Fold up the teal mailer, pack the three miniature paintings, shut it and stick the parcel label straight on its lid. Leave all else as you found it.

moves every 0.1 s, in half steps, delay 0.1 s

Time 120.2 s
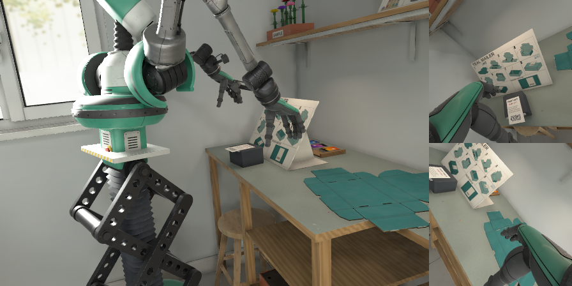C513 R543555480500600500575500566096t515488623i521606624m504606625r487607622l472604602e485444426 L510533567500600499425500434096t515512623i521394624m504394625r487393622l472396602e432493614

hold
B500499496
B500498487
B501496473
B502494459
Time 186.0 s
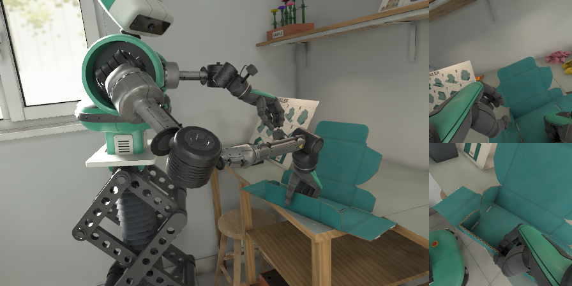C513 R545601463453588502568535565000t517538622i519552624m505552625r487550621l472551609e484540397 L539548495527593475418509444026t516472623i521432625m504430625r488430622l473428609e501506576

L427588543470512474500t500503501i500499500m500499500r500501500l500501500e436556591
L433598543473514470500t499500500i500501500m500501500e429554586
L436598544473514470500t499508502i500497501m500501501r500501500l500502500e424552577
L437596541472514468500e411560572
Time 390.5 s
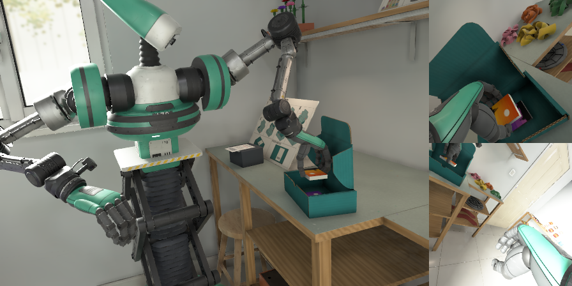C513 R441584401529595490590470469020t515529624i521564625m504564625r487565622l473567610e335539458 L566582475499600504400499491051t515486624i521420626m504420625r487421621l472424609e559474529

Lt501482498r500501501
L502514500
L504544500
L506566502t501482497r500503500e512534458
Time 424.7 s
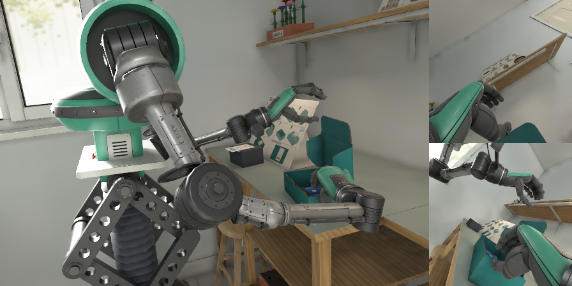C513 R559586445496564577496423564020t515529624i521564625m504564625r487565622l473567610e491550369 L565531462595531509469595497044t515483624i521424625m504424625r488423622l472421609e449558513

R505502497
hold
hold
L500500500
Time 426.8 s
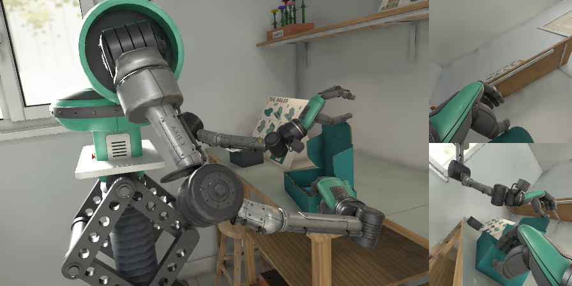C513 R559593444497563578496422563024t515529624i521568626m504569626r487565622l473567610e492551373 L587534465599508509492600499033t515475624i521427625m504427625r488426622l472424609e469547511

Ri500492498m501490498 L487506501
Ri500491498m501489498 L482508500t500505500
Rm500489497 L480510500
Ri500491498m500489497 L480512500t500506500
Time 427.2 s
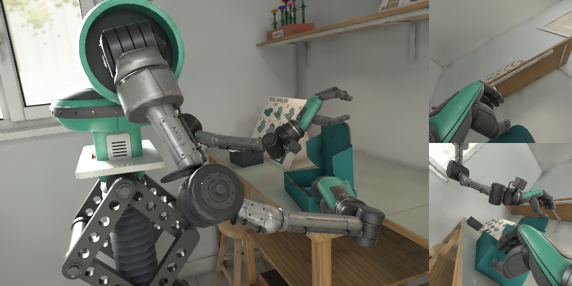C513 R559593445497563578496422562023t515529624i521566626m504567626r487565622l473567610e492551373 L584534465599509509491600499035t515476624i521427625m504427625r488426622l472424609e467549512

Rm500488497 L480512500t500508501
Rm500488496 L480516500t499509501
Ri499491497 L478524499t499510501
Rm500488496 L478530499t499511501
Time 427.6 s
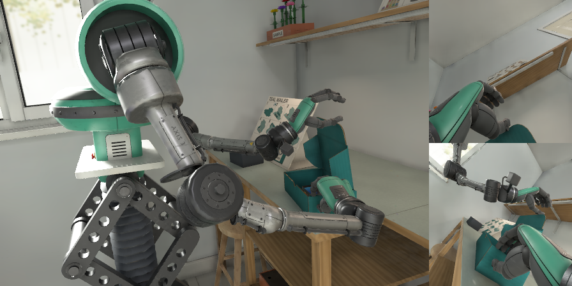C513 R559592445497562578496422562022t515529624i521565626m504567626r487565622l473567610e492551373 L579535464599508509492600499033t516475624i521427625m504427625r488426622l472424609e463551514

Rm501487496 L482536500t499513501
Ri500492498 L486540499t499516501
L490546500t499519501
L494550501t499524502
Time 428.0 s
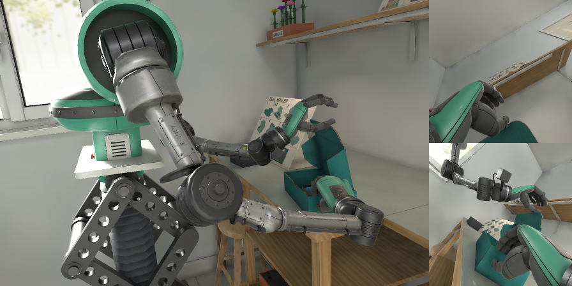C513 R559592445497563578496422562021t515529624i521564625m504566626r487565622l473567610e492551373 L574538464599508509492600499027t516469623i521427625m504427625r488426622l472424609e461552514

Rm501487496 L495554503t499528502
L498550502t499528502
L496542501t499519500
Rm500486495 L494536501t499511500
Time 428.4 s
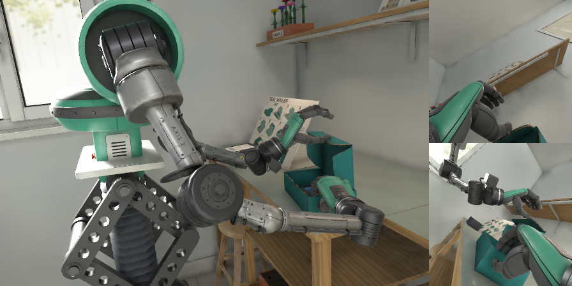C513 R559592445497562578496422562021t515529624i521564625m504566626r487565622l473567610e492551373 L572546464599509509491600499045t516487625i521427625m504427625r488426622l472424609e459553514

L492536500t499506500
Ri500492499 L496528501t499503500
Lt498502500
Rm501486495 Lt498502500
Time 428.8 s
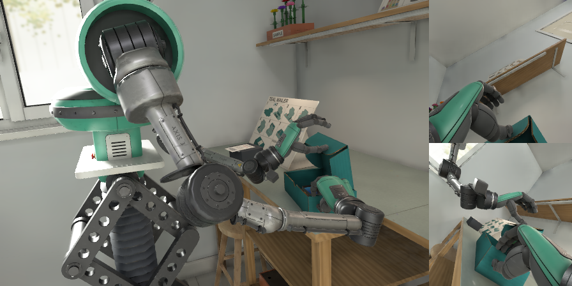C513 R559592445497562578496422562021t515529624i521564626m504566626r487565622l473567610e492551373 L570552463599508509492600499045t516487625i521427625m504427625r488426622l472424609e458554514

Rm501485495 Lt498501500
Lt498501500
Ri499492497m500485494 Lt498501500
Lt498501499
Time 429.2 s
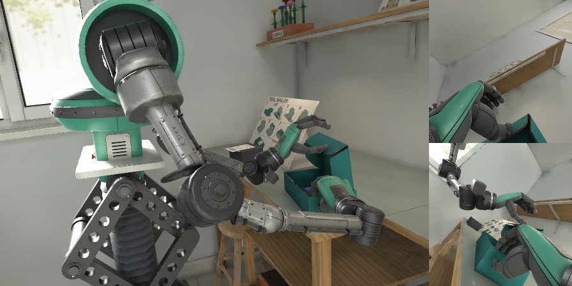C513 R559592445497562578496422562021t515529624i522564626m505565626r487565622l473567610e492551373 L570552463599508509492600499042t515484625i521427625m504427625r488426622l472424609e458554514

R498522500 Lt498501499
L506504501500500510500t499505500i500497500m500497500r500497500l500498500
Ri499494498 L514500503497498532500
L518496504495498552500t499511500i500495500m500495500r500495500l500495500
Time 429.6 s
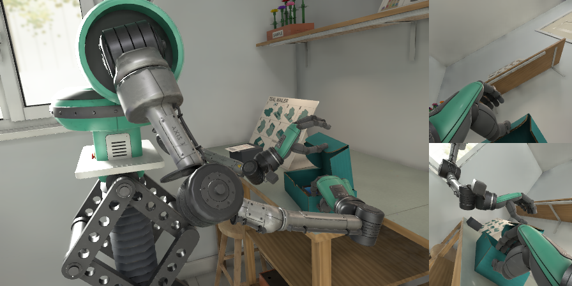C513 R559592445497562578496422562020t515529624i521563625m504565625r487565622l473567610e492551373 L570552463599513509487599499040t515480624i521425625m504425626r488425622l472423609e456555514

L520492502494498560500t498511500
Ri500494499 L520492502494500560500t498512500i500496500m500496500r500496500l500496500e480512471
L522492503496500558500t499513500i500496500m500496500r500496500l500497500e512496484
Ri500494499m501485494 L522496503496500558500t499513500i500496500m500496500r500496500l500497500e534486495
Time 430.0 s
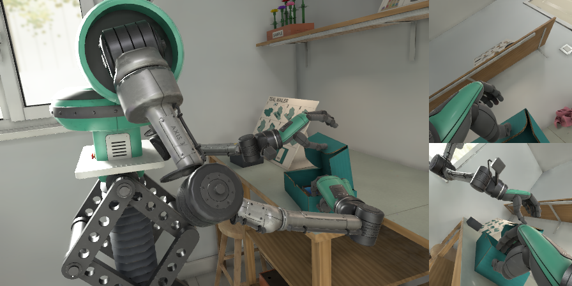C513 R559592445497562578496422562020t515529624i520564625m504565625r487565622l473567610e492551373 L573552464586550509450586494051t514486624i521421625m504420626r488420622l472417609e453557510

Ri500494499 L522504503495500560500t499511500l501498500
L520512500494502560500t499510499i500497500m500498500r500497500l501497500
L521514498494502560500t499507499i500498500r500498500e566462498
L521516498495502560500t500506499i500498500m500498500r500498500l500498500e580448511
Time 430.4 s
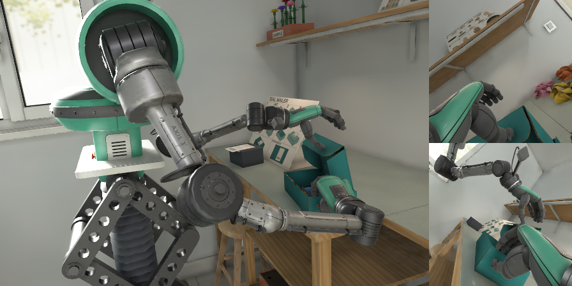C513 R559592445497562578496422562020t515529624i521564626m504565625r487565622l473567610e492551373 L576553465563577507423564492063t514495624i521417625m504417626r488416622l473414609e460554508

Ri500494498 L522514501495502560500t501503500e587434516
Ri500495498 L518516502494500558500t501496501i500502500m500502500r500502500l500503500e581432513
L510514500495500552500t501494501e569432512
Ri500495499 L502514498494500546500t501489501i500505500m500505500r500505500l500504500e557436510
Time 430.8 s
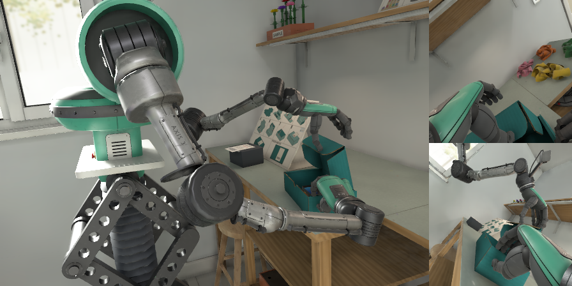C513 R559592445497562578496422562020t515529624i521564625m504565625r487565622l473567610e492551373 L578557464523597502403523490065t514497624i521416625m504417626r488416622l473415610e479539511

L501514496495500544500t501495500i500502500m500501499r500504500l500503500e550436504
L502516498495500544500t501486499i500508499m500505499r500506500l500506500e547434498
Rm500484494 L503516496495500544500t502473496i500515498m500509498e545432491
L498514498496500536500t502472495i500516498m500510499r500505500l500505500e532444492
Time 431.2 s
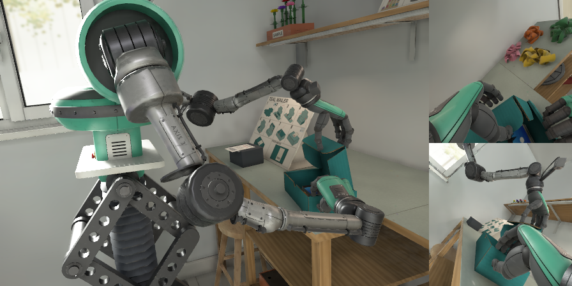C513 R559592445497562578496422562020t515529624i521564625m504565625r487565622l473567610e492551373 L576559464496600500401496490052t514488624i521421625m504420625r488421622l473419610e487529511

Rm501484494 L488516498497500522500t503466489i499520496m500512498r500506500l500506500e514474503
L480520498499500506500t502480494i499515497m500507499e496502518
L478524497501500494500t501487496i500514497m500509499r500506500l500506500e486518530
Ri499495499 L476526499501500486500t500497500i500510499m500506500r500510500l500509500e480524539
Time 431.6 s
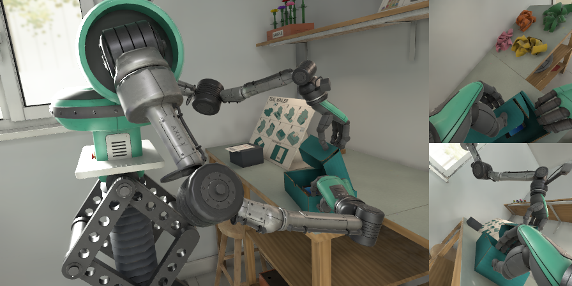C513 R559592445497562578496422562021t515529624i521564625m504565625r487565622l473567610e492551373 L573561463480598498402480490016t516465621i520434624m504432623r488428622l473427610e490523513

L474528499502500480500t500501501i500505500m500504501l500508500e474530548
L474528499501500474500t500499500i500501500m500501500r500502500l500502500e468534546
L474530499502500470500t500496499i500498500m500498500r500494500l500495500e465538542
Rm500483494 L476530497503500468500t500495499i500496500m500496500r500492500l500493500
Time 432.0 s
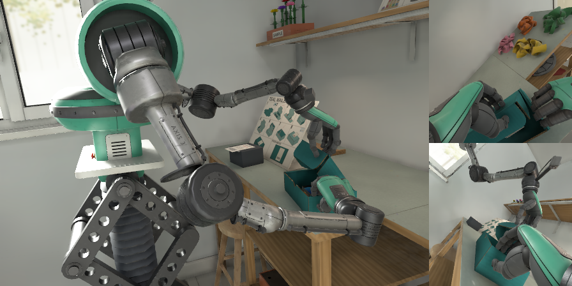C513 R559592445497562578496422562021t515529624i521564625m504565625r487565622l473567610e492551373 L567565463496600500401496490019t516471623i521438624m504436624r488436622l473434610e485528522

L478534497503500468500t500497499i500496500m500496500r500493500l500493500
L480534498503500466500t500495499i500500499m500499500r500499500l500499500
Rm501483493 L482536500504500464500t500496499i500500499r500499500l500499500
Ri500496499 L484536499504500462500r500501500
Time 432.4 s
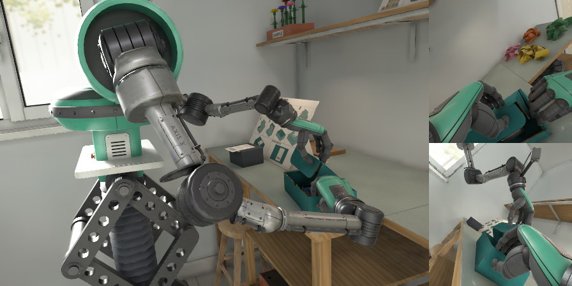C513 R559592445497562578496422562020t515529624i520564625m503565626r487565622l473567610e492551373 L563569462515599502402515490022t515471622i521434624m504432624r488428622l473427610e479533526

L488536499504500460500t500495499i500500501
L492534500504500460500t500504502i500494502m500497501r500504500l500503500
Ri501496499m502483493 L496532501502500460500t500500501i500497501m500499501r500506500l500506500e467524509
L496530499502502460500t499504502i500498501m500498501r500501500l500501499
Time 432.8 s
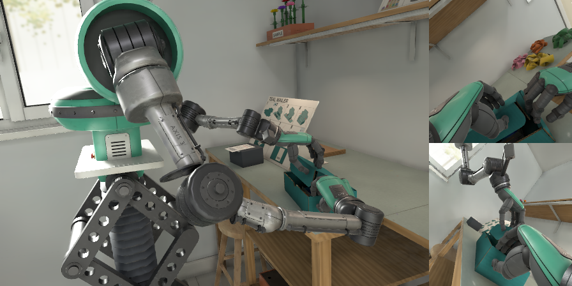C513 R559592445497562578496422562020t515529624i521564625m503565625r487565622l473567610e492551373 L560575462543590505410543491027t516474623i521432625m504432624r488431622l472429610e470541530

L494532499504502464500t499501501r500498500
L494530499504500472500l500497500
L500520500501500484500
L504508501t499495499
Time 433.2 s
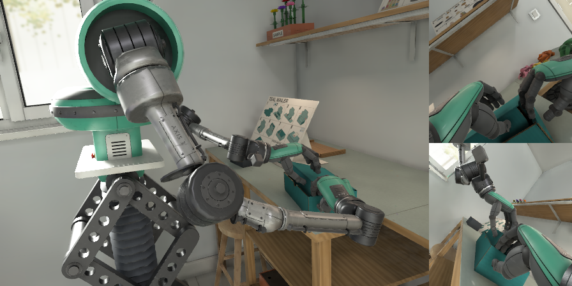C513 R559592445497562578496422562020t515529624i522564625m505565625r487565622l473567610e492551373 L559580462561579507421561492034t515480625i521431625m504431625r488430622l472428609e466544529

Ri499496499
Lt500493499
Lt500492499
Ri499497499
Rm500483492
R496514497 L506504501501502496500t499492499
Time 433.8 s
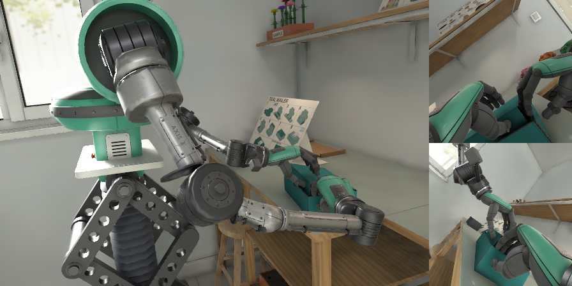C513 R559592445497562578496422562020t515529624i521564625m505565625r487565622l473567610e492551373 L558580462561579506422562492033t515479625i521431625m504431625r488430622l472428609e465544529

R496504497 L506506499499502494500t499491499
R499494496i500497499 L504508499500502492500
R497488493 L501508496500502492500i500499500m500499500r500499500l500499500
R499476487i501502501m501489496 L496508497501502494500
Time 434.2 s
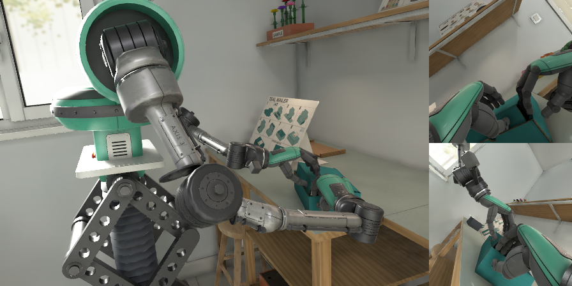C513 R559591445497563577496423563016t515529624i520561624m504559623r487565622l473567610e491551372 L559581462563577506423564493027t515473624i521431625m504431625r488430622l472428609e465545529

R499462484i501503501m500507504 L495508497501500496500t500501500i500499500r500499500
R500468480m499514506 L496504499498500508500t501503500i501499500r500499500l500499500
R501484478m499513505 L498500500497500522500t501505500m500500501
R503494478m500508503 L500496500497500532500t501506500i500499499r500499500l500499500
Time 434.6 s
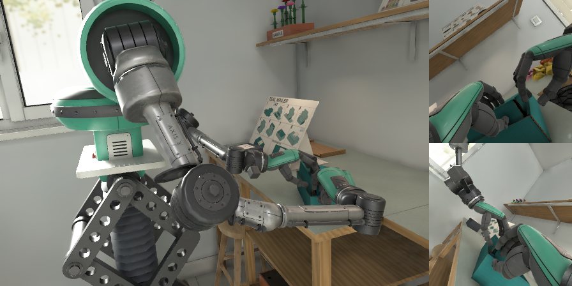C513 R559585441497564577497423564017t515529624i521564625m504559623r487565622l473567610e489549367 L558582461563578506423563493029t515473624i521429626m504428625r488429622l472427609e465545529

R503496476 L498496500496500536500i500499500m500499500r500499500l500498500e520484504
R503496474 L498494500496500536500t500504500r500498500
R503496476e503490484 L500494500497500534500i500498500m500499499l500498500
R501496478 L500494500497500534500i500499500
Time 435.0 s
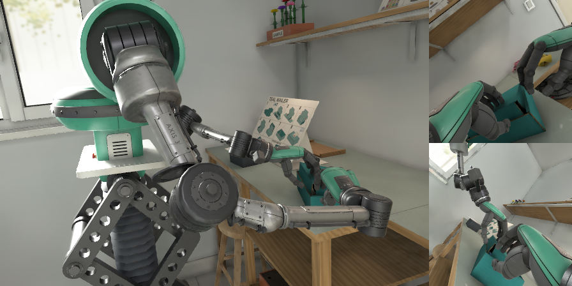C513 R559584436496564577497423564020t515529624i521564625m504565625r487565622l473567610e489548364 L557582461542590504410543492037t515478624i521428625m504426626r488427622l472425609e468542530

R501496478 L498496498497500534500t500503500i500497500m500499499r500497500l500497500
R501496484 L498500500496500538500
L496504499496500540500t500504501i500497500m500499500r500497500l500497500
L498506500497500542500t500504501i500497500m500498500r500497500l500497500
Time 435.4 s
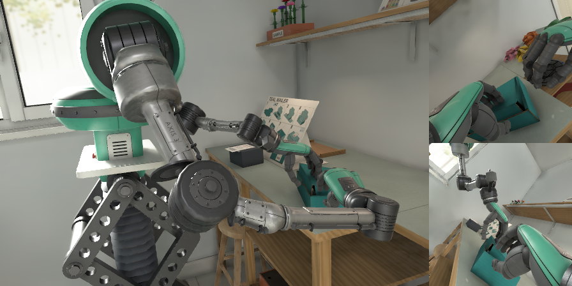C513 R560584432496564577497423564020t515529624i521564625m504565625r487565622l473567610e489547363 L556581461519598502402519491042t515481624i521425625m504423625r487424622l472422609e473539528

L498508500497500542500e531480480
L502508500497500542500t500501500e534478476
L504510501495500542500e530480472
L504510501497500534500m500501500e522484472
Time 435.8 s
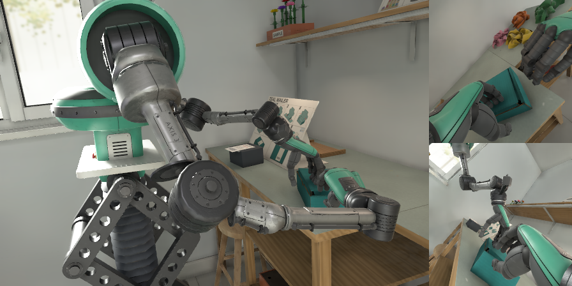C513 R560584432496564577497423564020t515529624i521564625m504565625r487565622l473567610e489547363 L555583461490600500401490491048t515484625i521422625m504421625r487422622l472420610e479536523

L502510500497500524500
L500512500499500514500
L500512500
L500510500500500502500i500501500
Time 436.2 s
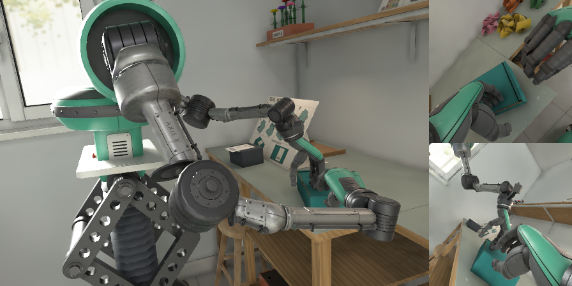C513 R560584432496564577497423564020t515529624i521564625m504565625r487565622l473567610e489547363 L555585461475597498403475491047t515484625i521422625m504422625r487422622l472420610e481534520

hold
hold
Li500499501
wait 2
L508476500502514492500t500499500i500500501m500501501r500501500l500501500
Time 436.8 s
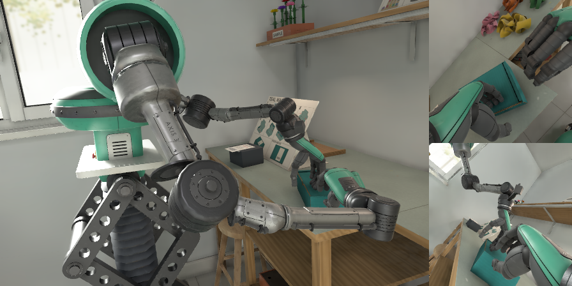C513 R560584432496564577497423564020t515529624i521564625m504565625r487565622l473567610e489547363 L556585461476597497403475491046t515484625i521424625m504422625r487422622l472420610e481534519

L518446504502528482500t500498500m500502500r500502500
L509436526501524478500t500495499i500503499m500501500l500502500
L484458556502510480500t501490499i500506499m500502500r500502500
L462480582501498484500t500499500i500501499
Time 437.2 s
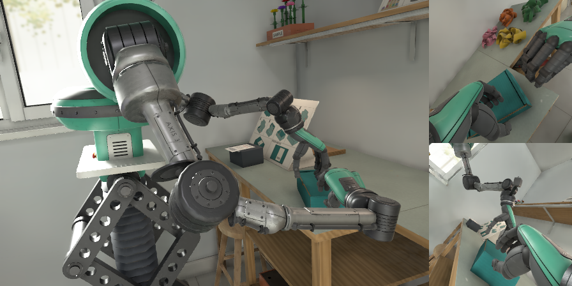C513 R560584432496564577497423564020t515529624i521564625m504565625r487565622l473567610e489547363 L557576464486599501401486504041t515481624i521425625m504423625r487424622l472421609e479533528

L449490596503492486500i500499500m500502500l500501500e436506591
L446496601503488486500l500501500e428502591
L444498601503486486500t500501500r500501500l500502500e423496586
L444498601502486488500i500501500m500501500
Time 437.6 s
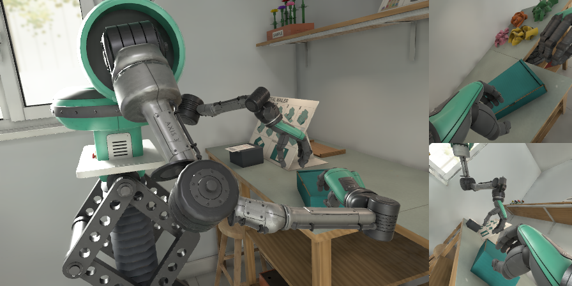C513 R560584433496564577497423564020t515529624i521564625m504565625r487565622l473567610e489547363 L548574483498600502400498499040t515480624i521426625m504425625r488424622l472422609e464534546

L446496601502488488500t500499500m500502500r500502500
L446496601502488488500t500496500i500502500m500501500
L446498601503488486500t500499500m500501500l500501500
L446498599503488486500t500496500i500502500m500502500
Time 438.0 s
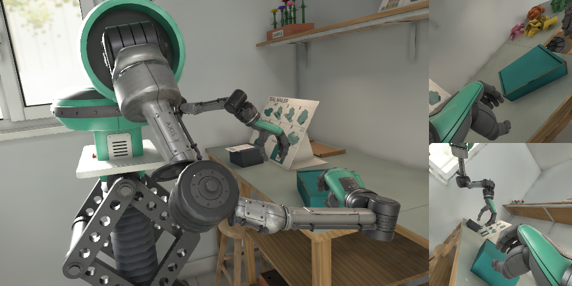C513 R560584432496564577497423564020t515529624i521564625m504565625r487565622l473567610e489547363 L538573503506600504401507490036t515478624i521427625m504427625r488426622l472424609e446530560

L444498599503488486500t500500501r500501500l500502500
L446496599502488488500t500496500m500501500e406438548
L446496601503486486500t500500499i500499500r500502500e409428542
L446498599503486486500t500501499i500501500
